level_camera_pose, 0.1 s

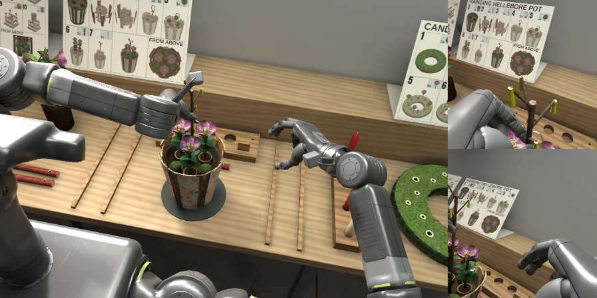R 162 620 591, -53 79 31, -8 -41 91, 66, tips 15 6 124, 24 87 125, 7 87 125, -10 40 66, -21 39 60. L -46 610 682, 51 78 37, 55 3 -83, 0, tips 16 -38 124, 17 -54 125, 6 -45 63, -10 -43 56, -22 -42 51. Base. Camera 1796, 4 73 68, 100 -6 0
R540655398447579531492459591066t500500500i500500500m500500500r500500500l500500500 L489653421551578537555503417000t500500500i500500500m500500500r500500500l500500500 B500500500

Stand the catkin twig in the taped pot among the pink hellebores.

Ri500499500l500500499 L489654421t501491497i502510496m500501500l501501501
